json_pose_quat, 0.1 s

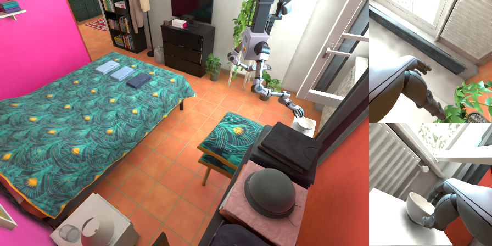R 440 -593 253, 39 -55 -74, 44 -59 68, 41, tips 15 19 124, 23 74 125, 5 74 125, -13 74 121, -35 82 109. L 332 254 233, 58 39 -71, -78 5 -62, 96, tips 15 12 123, 26 -105 124, 5 -106 125, -16 -106 122, -40 -102 103. Base. Camera -596 -1952 1531, -5 69 -73, 100 6 -1
{"right": {"position": [0.440, -0.593, 0.253], "rotation": [0.347, 0.885, 0.291, 0.107], "gripper": 0.041, "thumb": [0.015, 0.019, 0.124], "index": [0.023, 0.074, 0.125], "middle": [0.005, 0.074, 0.125], "ring": [-0.013, 0.074, 0.121], "little": [-0.035, 0.082, 0.109]}, "left": {"position": [0.332, 0.254, 0.233], "rotation": [0.371, -0.682, 0.624, -0.090], "gripper": 0.096, "thumb": [0.015, 0.012, 0.123], "index": [0.026, -0.105, 0.124], "middle": [0.005, -0.106, 0.125], "ring": [-0.016, -0.106, 0.122], "little": [-0.040, -0.102, 0.103]}, "base": [0.000, 0.000, 0.000]}

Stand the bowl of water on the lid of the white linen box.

{"right": {"position": [0.424, -0.570, 0.288], "rotation": [0.347, 0.885, 0.292, 0.106], "thumb": [0.015, 0.019, 0.125], "index": [0.023, 0.075, 0.126], "little": [-0.034, 0.080, 0.109]}}
